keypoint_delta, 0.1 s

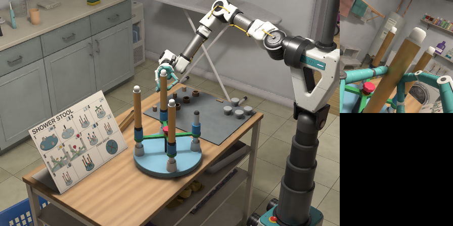R -33 1093 1924, -8 2 -100, -100 1 8, 20, tips 0 -25 198, 4 12 195, -3 12 195. Base. Camera 1383, 0 54 84, 100 0 0

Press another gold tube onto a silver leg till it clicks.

R500501501506500500494500501t500495500i517504502m482505502
